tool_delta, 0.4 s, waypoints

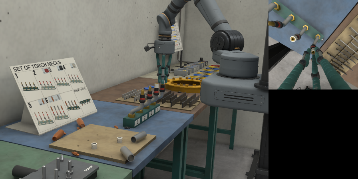R 152 316 1735, 0 100 1, -81 -1 59, 18. Base. Camera 475, 1 21 98, 100 -3 0

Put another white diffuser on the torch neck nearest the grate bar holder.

R501501505500500500496 B500499500
